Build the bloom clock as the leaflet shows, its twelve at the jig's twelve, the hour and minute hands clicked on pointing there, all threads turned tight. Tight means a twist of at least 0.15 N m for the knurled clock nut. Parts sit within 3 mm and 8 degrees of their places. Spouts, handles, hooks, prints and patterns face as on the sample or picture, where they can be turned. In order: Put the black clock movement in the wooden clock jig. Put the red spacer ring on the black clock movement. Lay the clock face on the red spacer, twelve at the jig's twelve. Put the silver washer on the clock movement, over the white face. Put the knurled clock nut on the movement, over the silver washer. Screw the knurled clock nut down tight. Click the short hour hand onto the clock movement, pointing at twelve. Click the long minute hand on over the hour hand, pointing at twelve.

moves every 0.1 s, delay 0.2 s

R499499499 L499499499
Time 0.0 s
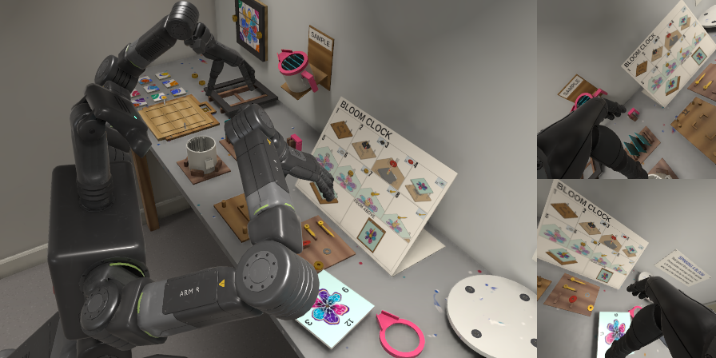C539 R515673454500600500596500528096t515488623i521606624m504606625r487607622l472604602e502641370 L473665556500600500404500471096t515512623i521394624m504394625r487393622l472396602e393665572

hold
Li501500500r500511501l500502501
R500499498 Li502500500m501500500r500542494l502524507
Lm502500500r502564467l506554496
L500498498i502500500r503553448l507562468
Lr502525452l504540454
Ll502514464
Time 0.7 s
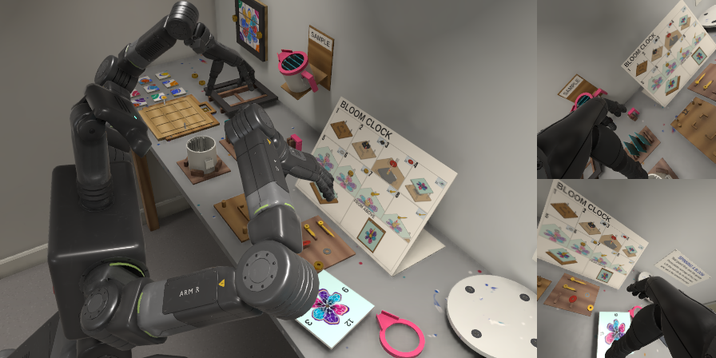C539 R515673454500600500596500528096t515488623i521606624m504606625r487607622l472604602e502641370 L473665556500600500404500471096t515512623i523394624m505394625r488448605l476435606e393665572

hold
Li500502501r500500497l501499493
L499501502t500494501i500509501m500506500
L499503508t500489501i500514501m500512500
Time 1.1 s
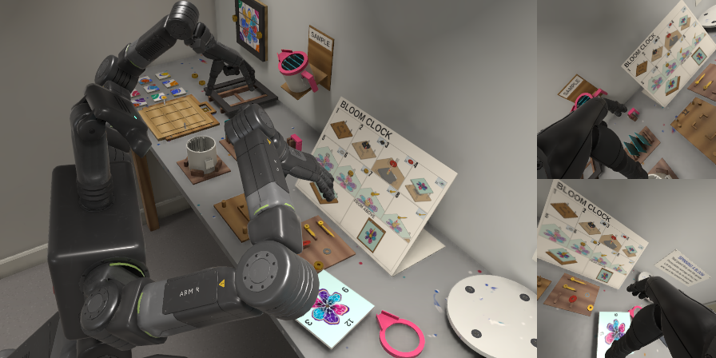C539 R515673454500600500596500528096t515488623i521606624m504606625r487607622l472604602e502641370 L474665555500600500404500471096t515512623i524395624m506394625r490460567l479462563e393665572

L499508519t500489501i500512500m500512500
L499513531t500494500i500503499m500510500
L499518542t500494500i500502500
L498521549t500494501i500503500
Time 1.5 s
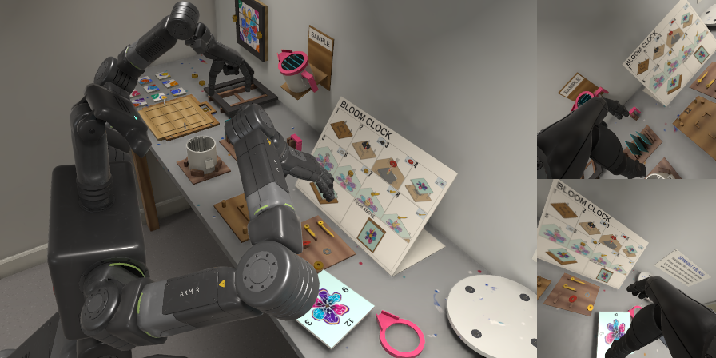C539 R515673454500600500596500528096t515488623i521606624m504606625r487607622l472604602e502641370 L473668561500600500404500471080t515502624i524409625m506405625r490460566l479461559e391669573

L498522551t500483501i499510501m500507500r500500498l500500498
L498523552t500499500i500501500m500501500r500500501l500501500
L500523551i500498500r500500501l500500501
L502524551
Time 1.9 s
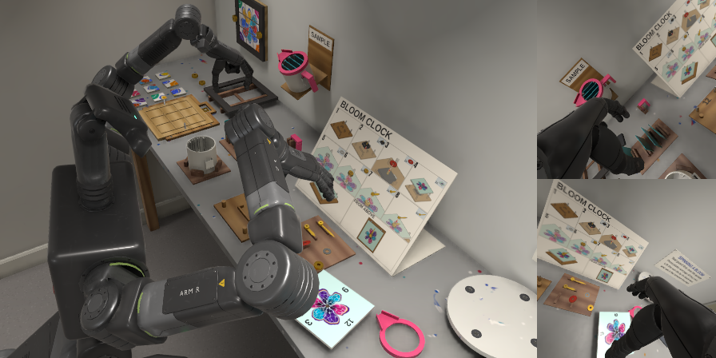C539 R515673454500600500596500528096t515488623i521606624m504606625r487607622l472604602e502641370 L473677582500600499404500471063t515491625i523414626m506412625r490460565l479461559e387675573

L506525550501499500500
L509527549
L514528547
L518529545e521490501
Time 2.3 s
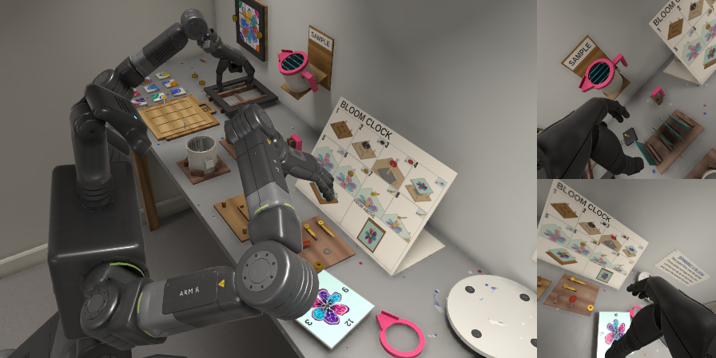C539 R515673454500600500596500528096t515488623i521606624m504606625r487607622l472604602e502642370 L474688603499600499404499471071t515496624i524410626m506410625r490460566l478461560e389676573

L522531541e527489501
L524532538e533491500
L522539532e533500500
L520545523e529506500
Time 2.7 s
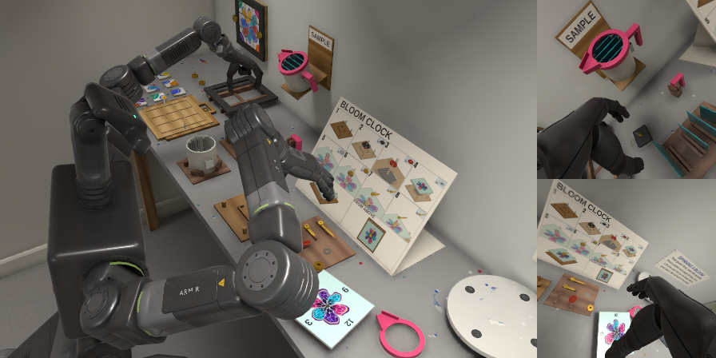C539 R515673454500600500596500528096t515488623i521606624m504606625r487607622l472604602e502642370 L482701622499600499404499471071t515497624i524410626m506410625r490460566l478461560e400672574

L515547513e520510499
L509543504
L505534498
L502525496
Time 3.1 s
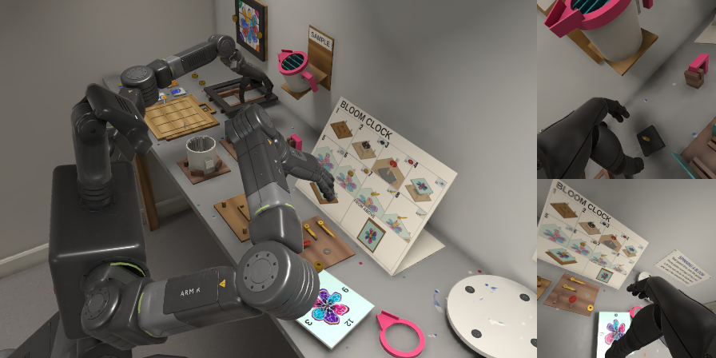C539 R515673454500600500596500528096t515488623i521606624m504606625r487607622l472604602e502641370 L489720631499600500404499471071t515497624i524410626m506410625r490460566l478461560e409675574

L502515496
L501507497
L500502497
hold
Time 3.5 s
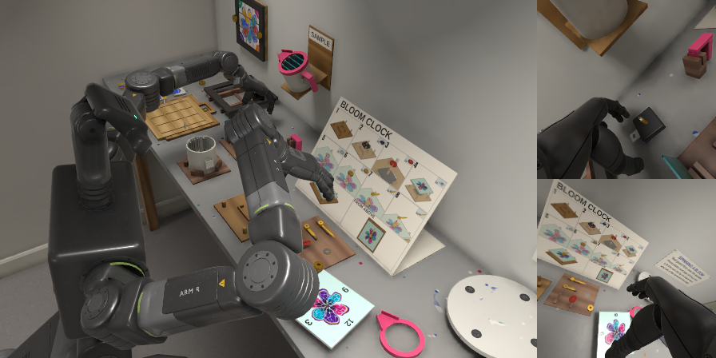C539 R515673454500600500596500529096t515488623i521606624m504606625r487607622l472604602e502641370 L490730631499600500404499471071t515497624i524410626m506410625r490460566l478461560e409678574

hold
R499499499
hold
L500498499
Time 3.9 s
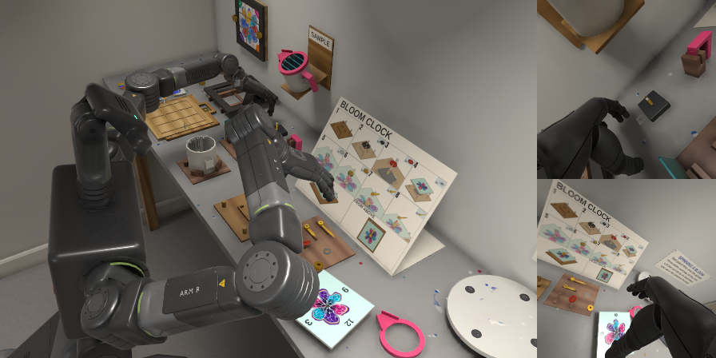C539 R515673454500600500596500528096t515488623i521606624m504606625r487607622l472604602e502641370 L490731630500600500404500471071t515497624i524410626m506410625r490460566l478461560e408678574

hold
L503499498500499500500
L508501496500498500500
L516504493500496500500
L525507490500494500500
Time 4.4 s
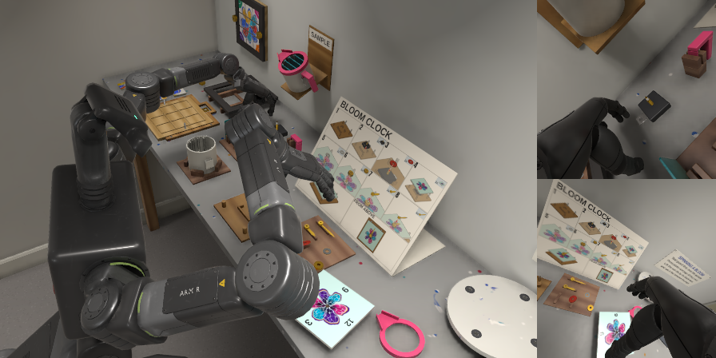C539 R515673454500600500596500528096t515488623i521606624m504606625r487607622l472604602e502641370 L491731630500600500405500470071t515497624i524410626m506410625r490460566l478461560e410678574

L529507485501493500500
L527505479501493500500
L520502477500494499500e506492499
L513500479500495499500e503493500
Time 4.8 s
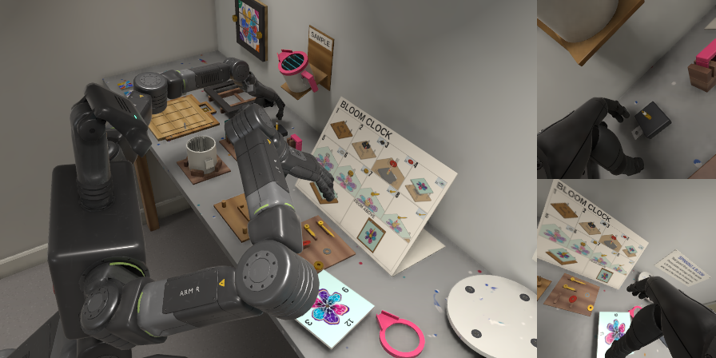C539 R515673454500600500596500528096t515488623i521606624m504606625r487607622l472604602e502641370 L501734626499600500408499462071t515497624i524410626m506410625r490460566l478461560e416678573

L506498486
L502498492500498500500
L501498496
hold
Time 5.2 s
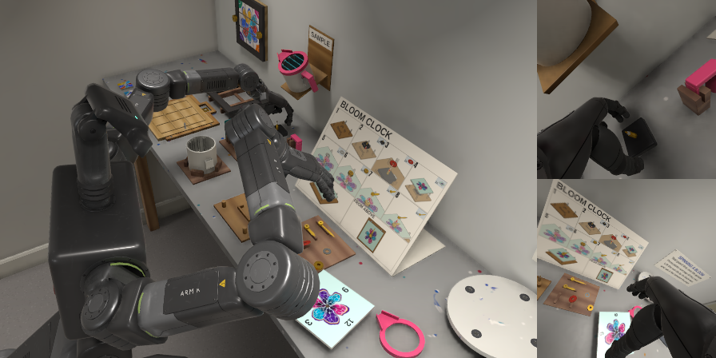C539 R515673454500600500596500529096t515488623i521606624m504606625r487607622l472604602e502641370 L507735619500600500410500456071t515497624i524410626m506410625r490460566l478461560e416676573

hold
L499498499
hold
hold
hold
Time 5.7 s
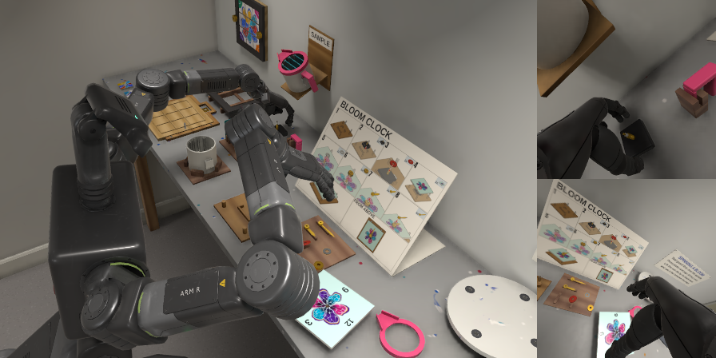C539 R515673454500600500596500528096t515488623i521606624m504606625r487607622l472604602e502641370 L507735619500600500410500456071t515497624i524410626m506410625r490460566l478461560e416676573

L499497498
L498497498
hold
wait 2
L500503498
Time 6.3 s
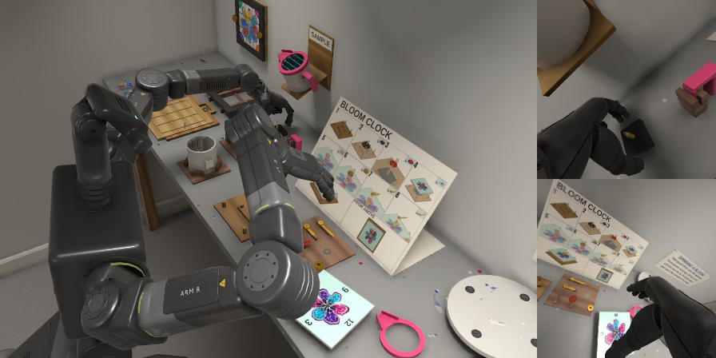C539 R515673454500600500596500528096t515488623i521606624m504606625r487607622l472604602e502641370 L506734618500600500410500456071t515497624i524410626m506410625r490460566l478461560e415676573

L501508498
L500512499
L500512499
L499509499
L499504499
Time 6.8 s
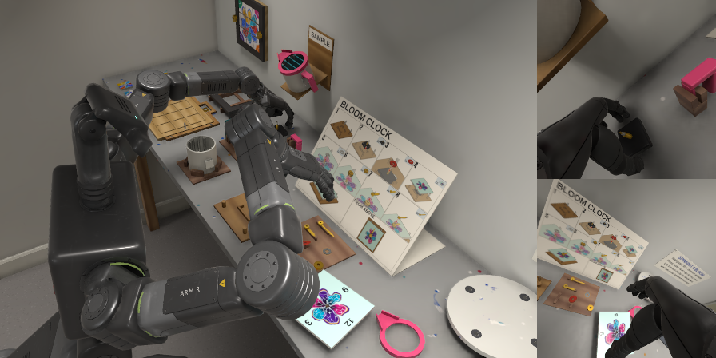C539 R515673454500600500596500528096t515488623i521606624m504606625r487607622l472604602e502641370 L507738618500600500410500456071t515497624i524410626m506410625r490460566l478461560e416678573

L499500499
hold
Lm501499500
hold
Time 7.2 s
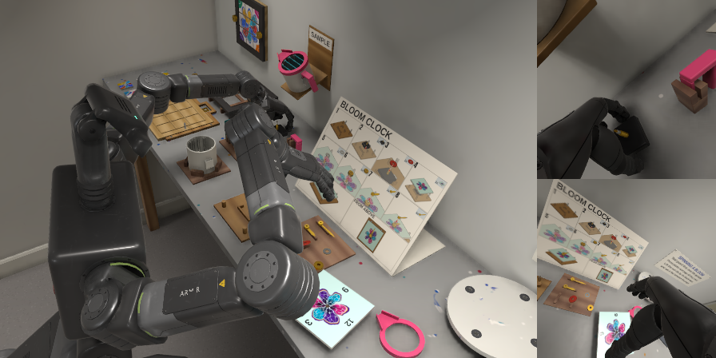C539 R515673454500600500596500528096t515488623i521606624m504606625r487607622l472604602e502641370 L507740618500600500410500456071t515497624i524410626m506410625r490460566l478461560e417678573

hold
L499498498t500494500i500505500m500506501
L499496498t500489500i500511500m500511501
Lt500488500i500511500m500512500
Lt500499500i500501500m500501500
L499495499t500495500i500501500m500501499r500500498l501500499
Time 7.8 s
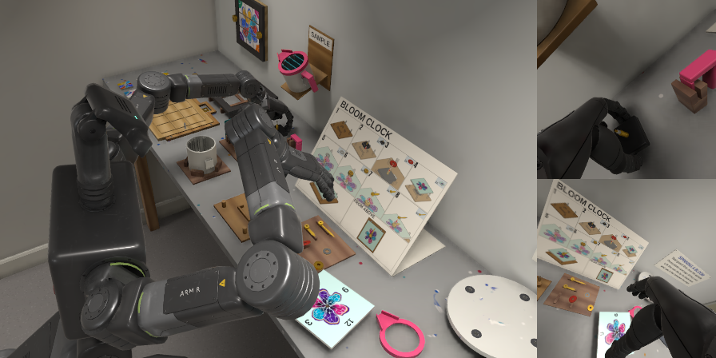C539 R515673454500600500596500528096t515488623i521606624m504606625r487607622l472604602e502641370 L507740618500600500410500456054t515488624i524419626m507419626r490460566l478461560e416678573

L499493499t500490499i500503500m500503499r500500497l501500497
L500492499t501488499i500506500m500506499
L500493499t501489499i500507499m500507499r500500497l501500497
L500493499t501489499i499507499m500508499r500500497l501500497
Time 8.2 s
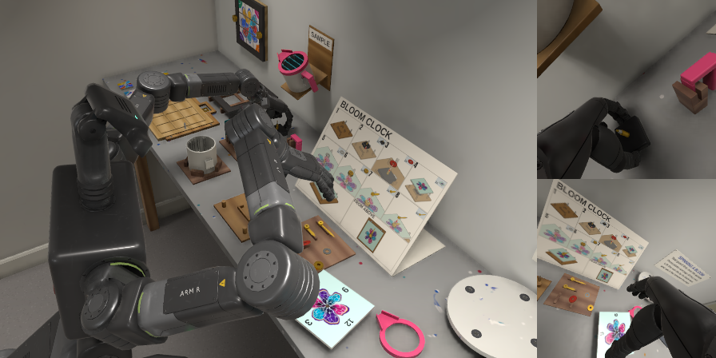C539 R515673454500600500596500528096t515488623i521606624m504606625r487607622l472604602e502641370 L507738618500600500410500456052t515486624i524419626m507419625r490460564l479461558e416677573

L499494498
L499495498m499506499r500500497l500500498
L499496499r500499497l500500498
hold
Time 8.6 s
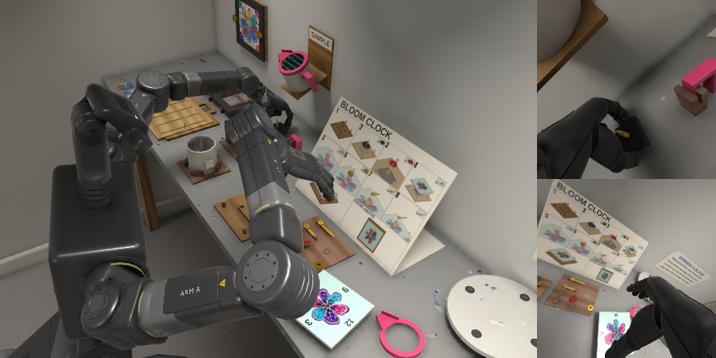C539 R515673454500600500596500528096t515488623i521606624m504606625r487607622l472604602e502641370 L507737618500600500410500456052t515486625i523420625m507420625r490460561l479461555e416677573

Lm500506499r500499497l500499498
hold
hold
L496497502t500488499r500499499l500499499
L492495507
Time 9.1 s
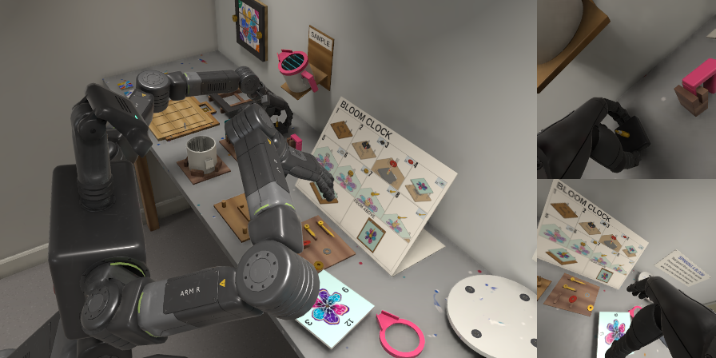C539 R515673454500600500596500528096t515488623i521606624m504606625r487607622l472604602e502641370 L507736619500600500410500456052t515486625i523420625m506420625r490459557l479460552e416677573

L484491515
L479486521r499499499l500499499
L477478523
L479470520
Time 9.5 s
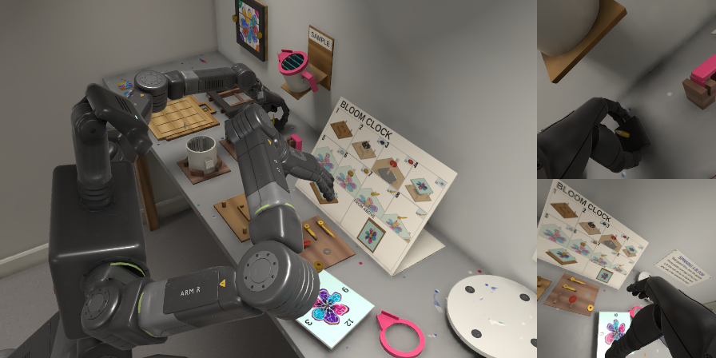C539 R515673454500600500596500528096t515488623i521606624m504606625r487607622l472604602e502641370 L501734625500600500410500456052t515486625i523420625m506420625r490458557l478459551e414677574

L482462514e495489500
L485459509e496487499
L488460506e500488499
L490465505e502490498
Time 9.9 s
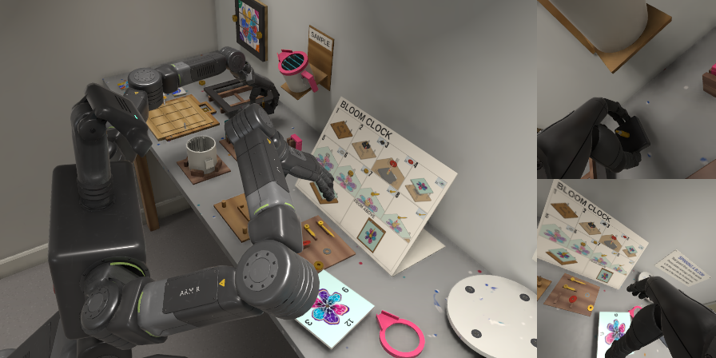C539 R515673454500600500596500528096t515488623i521606624m504606625r487607622l472604602e502641370 L494720631500600500410500456052t515486625i523420625m506420625r490458556l478458551e411674574

L493473503e503493499
L495481501e502495499
L497488500e501495498
L498492500e500497498
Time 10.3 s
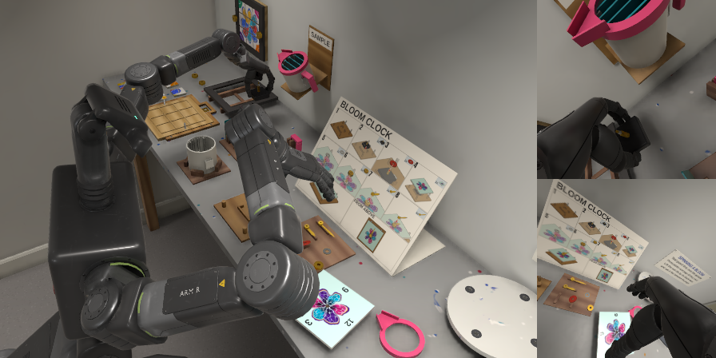C539 R515673454500600500596500528096t515488623i521606624m504606625r487607622l472604602e502642370 L491709633500600500410500456052t515486625i523420625m506420625r489458556l478458551e411671573

hold
hold
hold
hold
B499496503
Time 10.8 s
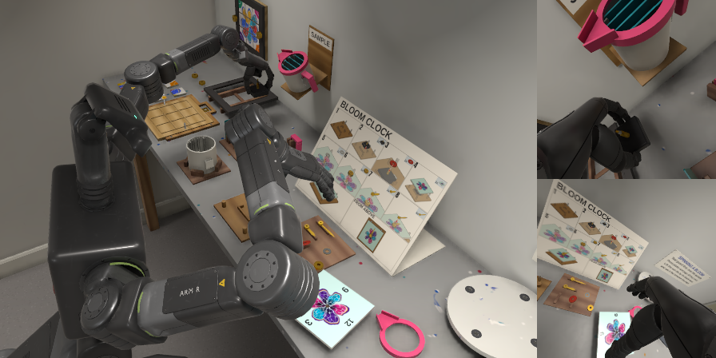C539 R515673454500600500596500529096t515488623i521606624m504606625r487607622l472604602e502641370 L491708634500600500410500456052t515486625i523420625m506420625r490458556l478458551e411670573

B497486513
B494471526
B492457538
B491447546
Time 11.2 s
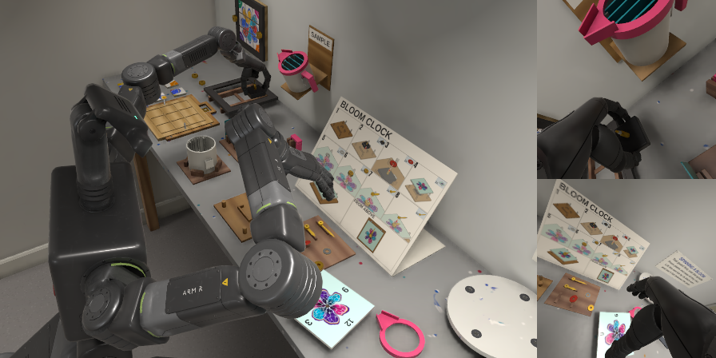C539 R515673454500600499595500532096t515488623i521606624m504606625r487607622l472604602e505642367 L484709632500600499412500452052t515486625i523420625m506420625r489458556l478458551e406670567

B491443550
B491444549
B492451544
B493463534
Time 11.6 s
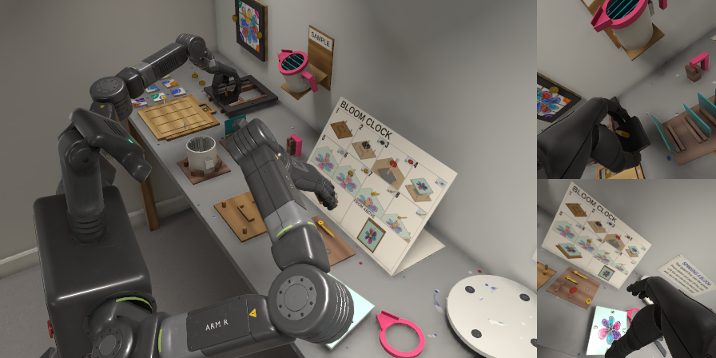C539 R515673443500600500589500545096t515488623i521606624m504606625r487607622l472604602e518642358 L459707615500600500420500441052t515486625i523420625m506420625r489458556l478458551e392670542

B496477521
hold
hold
hold
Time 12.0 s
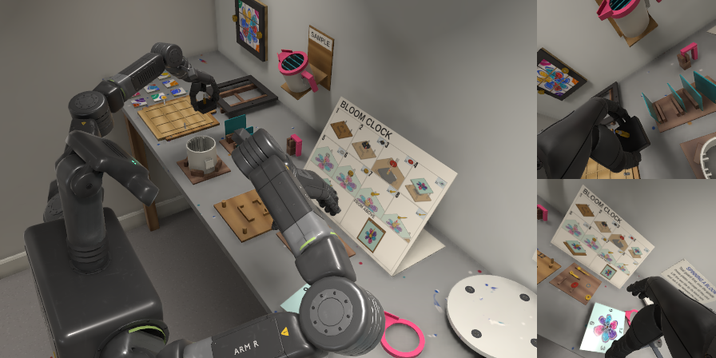C539 R516673439500600500586500551096t515488623i521606624m504606625r487607622l472604602e524641356 L448707607500600500424500435052t515486625i523420625m506420625r489458556l478458551e386670530

hold
hold
hold
hold
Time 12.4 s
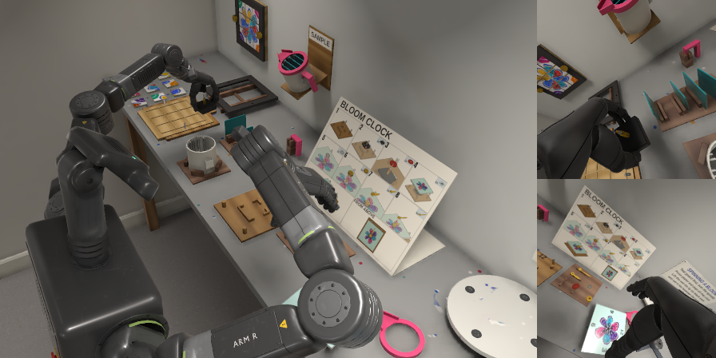C539 R515673441500600500586500551096t515488623i521606624m504606625r487607622l472604602e524641356 L448708609500600500424500435052t515486625i523420625m506420625r489458556l478458551e386670530

Lt499488498i500506500r500499500
hold
hold
R502502494501501500500 L501498494500501500500
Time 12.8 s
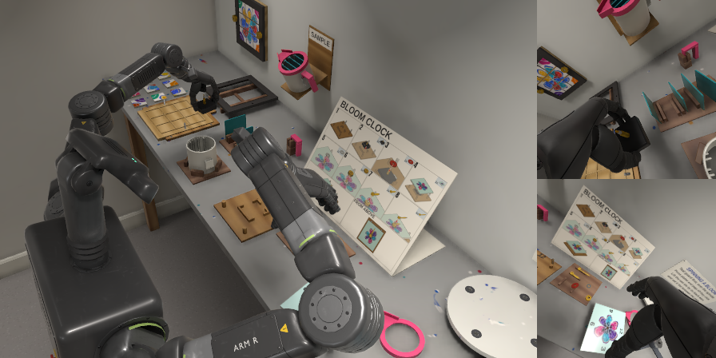C539 R515673441500600500586500551096t515488623i521606624m504606625r487607622l472604602e524641355 L448708609500600500424500435052t514486624i524420626m506420625r490457556l478458551e386670530

R505507489502501501500 L504497487500504500500
R511514482504503502500 L508497479500508500500
R517521475506505503500 L512498471501512500500
R522528468508507504500 L514499465501516500500t502488499
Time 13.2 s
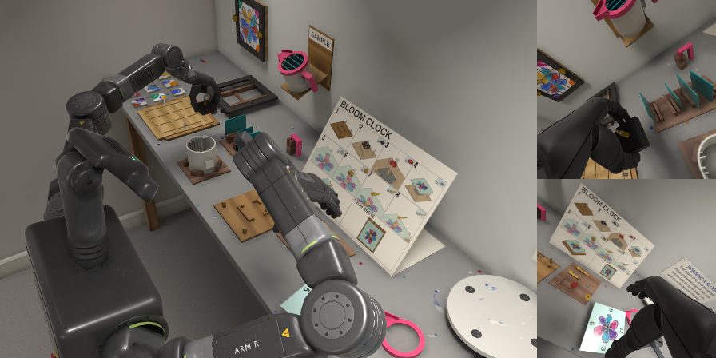C539 R518676437499600502587500549096t515488623i521606624m504606625r487607622l472604602e526645351 L450708605500600500420500440052t514486624i524420626m506420625r490457556l478458551e383670530

R525533463510508505500 L516499460500519500500
R526534461510508505500e499534444 L517498459500519500500
R526535460510508504500 L517499458500519500500
R525534462510508504500 L516499459500519499500
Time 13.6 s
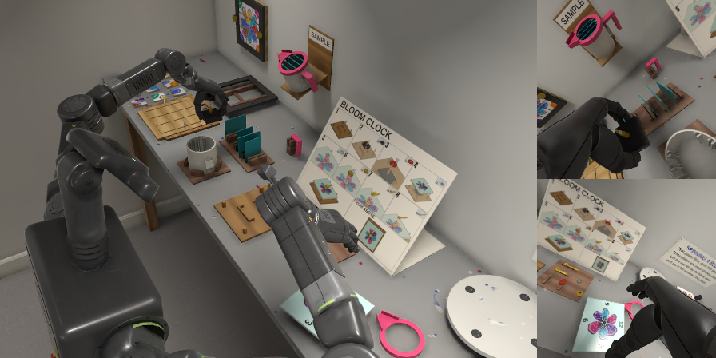C539 R528689424493599516592500540096t515488623i521606624m504606625r487607622l472604602e528658330 L456708590499600501408500461052t515487624i524420626m506420625r490457556l478458551e378672529

R524534464510508504500 L516500459499519500500e498499499
R520530470509507503500 L516499460499519500500e501496500
R515527475507506502500 L517498460500519500500
R510522483504504501500 L517499459500519500500
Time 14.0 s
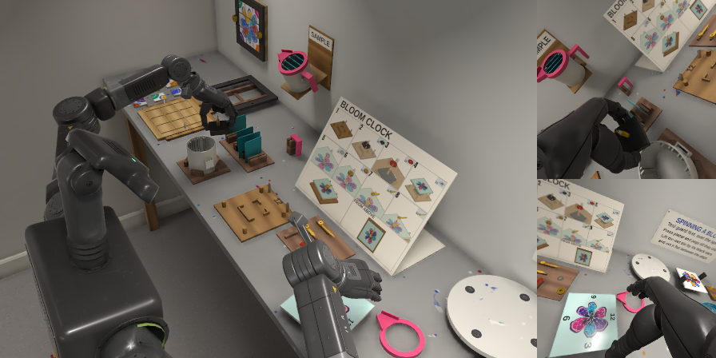C539 R537703410490595530595500530096t515488623i521606624m504606625r487607622l472604602e521672310 L463708573500600501401500487052t515487624i524420626m506420625r490457556l478458551e376672529

R506516491502502500500 L517499460500519500500
R502510496501501500500 L517500460500519499500
R500505498 L517500460500519499500
L517499459500519500500
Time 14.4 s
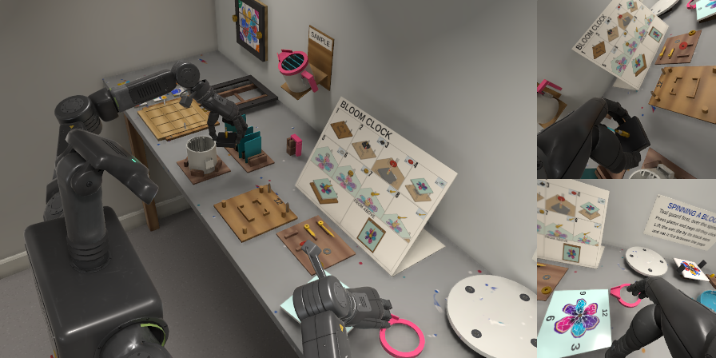C539 R540710406491593535597500526096t515488623i521606624m504606625r487607622l472604602e518676304 L470709557500600501401500514052t515487624i524420626m506420625r490457556l478458551e378672529

L517499459500519500500
L517499459499519500500e515494501
L517499460499519500500e516492501
R500499500 L517500461500519500500
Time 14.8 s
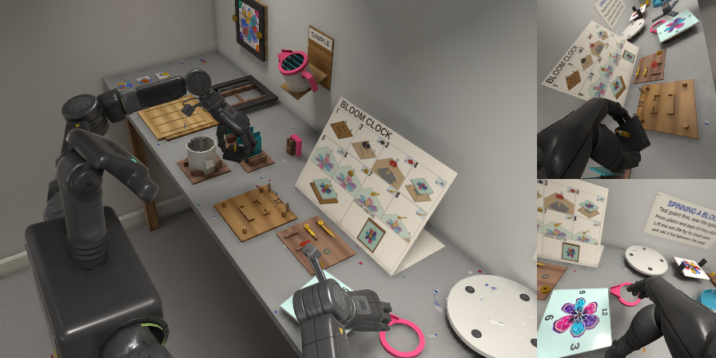C539 R540711406491593535597500526096t515488623i521606624m504606625r487607622l472604602e518677304 L477709540501600501409500541052t515487624i524420626m506420625r490457556l478458551e383671530

L516503461500519499500
L515511463500519499500
L513520468500519500500
R499499499 L510529476500519500500
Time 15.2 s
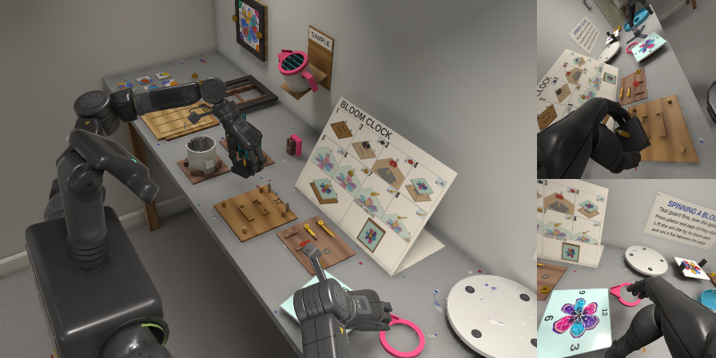C539 R540711406491593535597500526096t515488623i521606624m504606625r487607622l472604602e518676304 L484711524502600501423501564052t515487624i524420626m506420625r490457556l478458551e391670531

L506535483500518500500e517508501
L503535491500516499500
L501530495500514499500
L499523498499509500500
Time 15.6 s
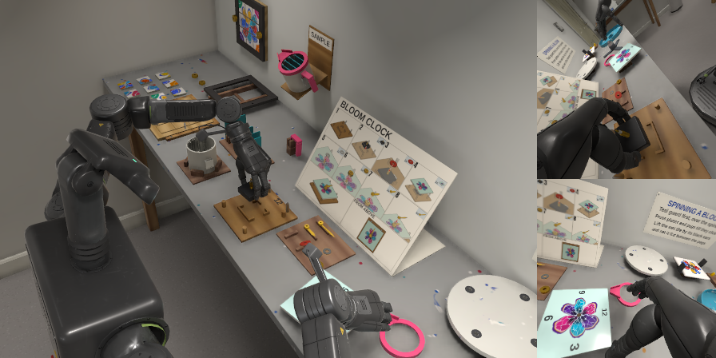C539 R540711406491593535597500526096t515488623i521606624m504606625r487607622l472604602e518676304 L488725517502600501442500581052t515487624i524420626m506420625r490457556l478458551e399673531

L499516499500505500500
L499509500
L499504499
hold
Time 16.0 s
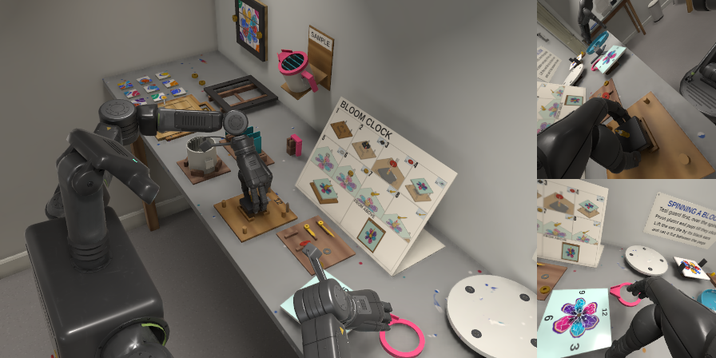C539 R540711406491593535597500526096t515488623i521606624m504606625r487607622l472604602e518676304 L488733516502600500450501586052t515487624i524420626m506420625r490457556l478458551e402677532

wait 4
R499498499 L499499500
hold
hold
Lt502488499
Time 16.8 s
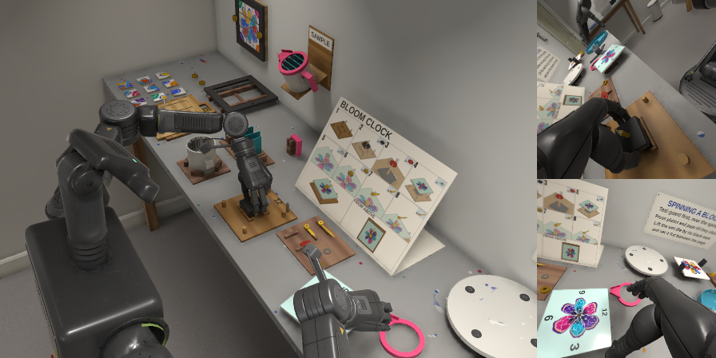C539 R540711406491593535597500526096t515488623i521606624m504606625r487607622l472604602e518676304 L488733516502600501450501586052t515487624i524420626m506420625r490457556l478458551e402677532

hold
hold
L500499500499500500500
L500500500
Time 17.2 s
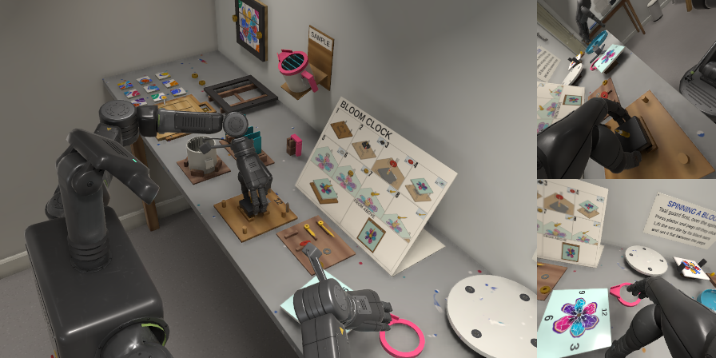C539 R540711406491593535597500526096t515488623i521606624m504606625r487607622l472604602e518676304 L488733516502600501450501586052t516487624i524420626m506420625r490457556l478458551e402677532

L500500500
L500500500
L500500500
L500500500
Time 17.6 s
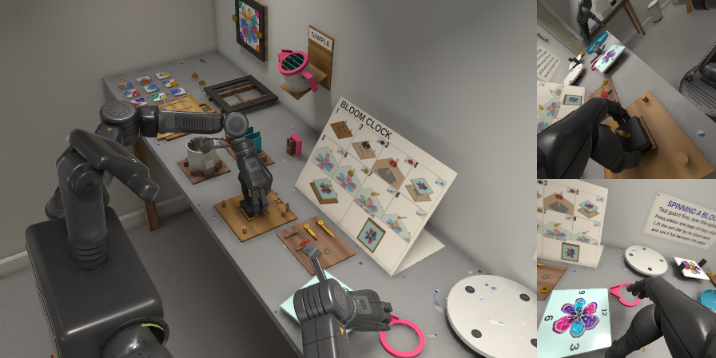C539 R540711406491593535597500526096t515488623i521606624m504606625r487607622l472604602e518676304 L488734517502600500450501586052t516487624i524420626m506420625r490457556l478458551e402678532

L500501500499499500500
L500503500
L499504500500500500500
L499504499
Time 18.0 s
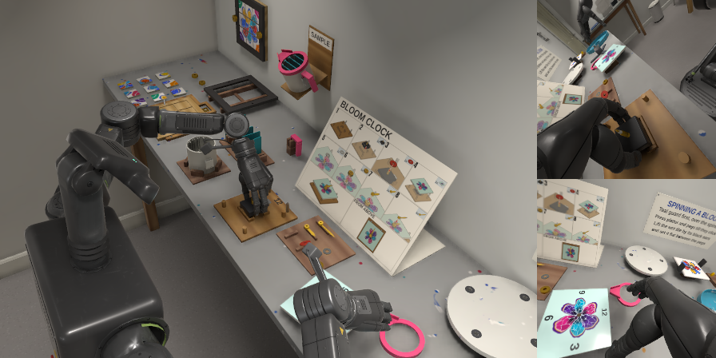C539 R540711406491593535597500526096t515488623i521606624m504606625r487607622l472604602e518676304 L488735517502600499449502586052t516487624i524420626m506420625r490457556l478458551e402678532

L499504499
L499503499
L499502500t500488499i499506499
hold
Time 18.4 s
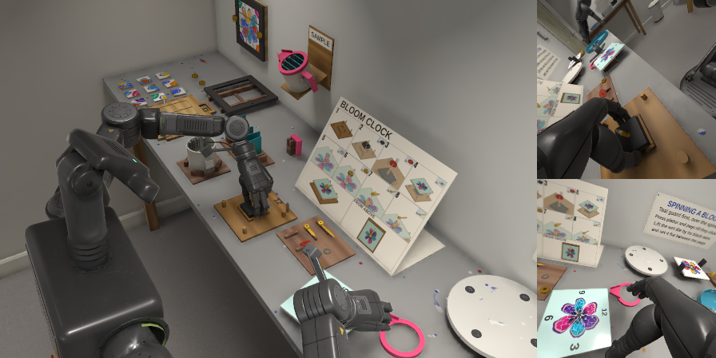C539 R540711406491593535597500526096t515488623i521606624m504606625r487607622l472604602e518676304 L488737517502600499449502586052t516487624i524420626m506420625r490457556l478458551e403679532

hold
hold
Lt500494500i500503500m500503500
Lt501500500i500500501m500501500
L499499499t500501500i500499500m500499500
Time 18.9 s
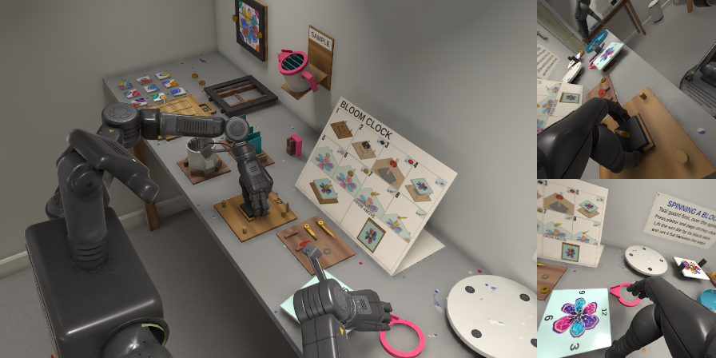C539 R540711406491593535597500526096t515488623i521606624m504606625r487607622l472604602e518676304 L488737517502600499449502586052t515487624i523420625m506420625r490457556l478458551e403679532

L499498499t500502500i500498500m500498500
L499494499t500502500m500498500
L499487500t500503500i500497500m500497500
L499476500t500508500i500492500m500492500r500502503l501502503e498488499
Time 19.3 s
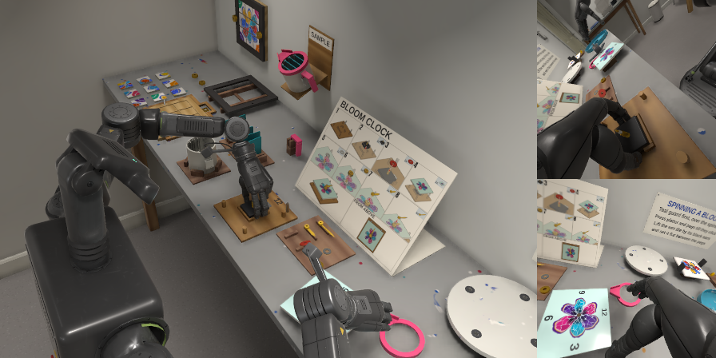C539 R540711406491593535597500526096t515488623i521606624m504606625r487607622l472604602e518676304 L488737517502600499449502586056t515489625i523418626m506418626r490457556l478458551e403679532

L499470499r500503504l500501503
L500472499r500502507l501502506
L500479499l500501503
L500487500r500501503
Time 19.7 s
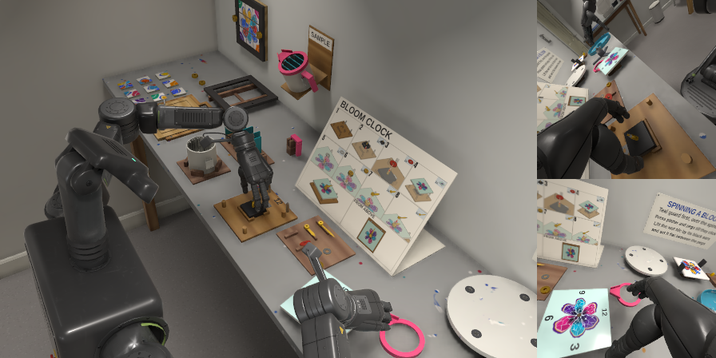C539 R540711406491593535597500526096t515488623i521606624m504606625r487607622l472604602e517676304 L488726517502600499449502586071t515496625i523410626m506410626r490460560l478460554e402675531

L499493500r500500502l500500502
L499497499r500500502
Lr500500502
Lr500500502l501500502
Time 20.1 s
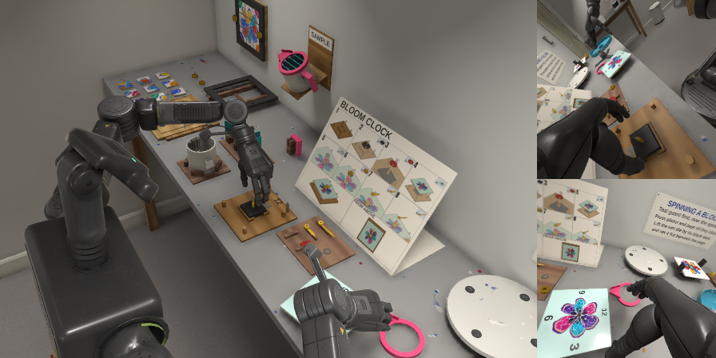C539 R540711406491593535597500526096t515488623i521606624m504606625r487607622l472604602e517676304 L488723517502600499449502586072t515497625i523410626m506410626r490460564l478460557e402674531

L499499500
hold
Li500499500m500501500
Lt499504500i498495500m499513497
Lt500509500i495490500m498535481
Lt500513499i494487498m499542462
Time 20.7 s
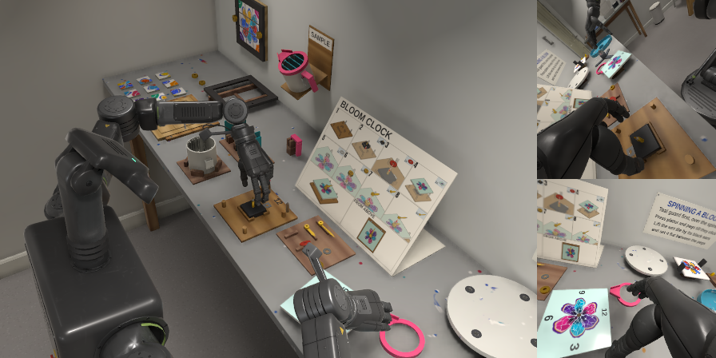C539 R540711406491593535597500526096t515488623i521606624m504606625r487607622l472604602e517676304 L488723517502600499449502586072t515498625i523409626m506413625r490460566l479460559e402674531

Lt500511499i494490498m501532457
Lt500507498l500501500
Lt500503499
Lm500501494
